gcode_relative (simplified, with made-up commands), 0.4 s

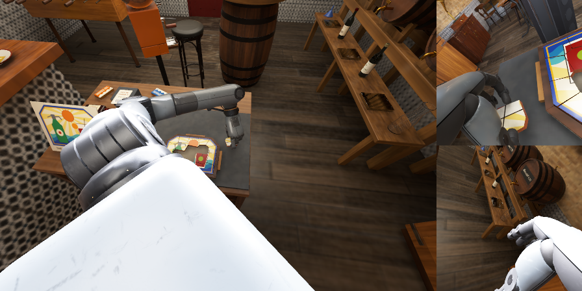R 561 -232 1345, 0 0 -100, 100 0 0, 96, tips 17 -13 122, 29 106 123, 6 107 125, -18 107 121. L 435 324 875, 0 -1 -100, 38 92 -1, 24, tips 17 -18 108, 26 -74 109, 6 -44 66, -13 -40 58. Base. Head 47 57. Camera 98 51 1512, 37 40 -84, 73 -68 0

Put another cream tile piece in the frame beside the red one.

T2 G91 G1 X-80.5 Y45.1 Z1.8 A0.3 B0.1 C-11.9 S9.5
T2 M100 (middle) 0.0 -1.1 -2.7
T2 M100 (ring) -0.2 -2.8 -1.9
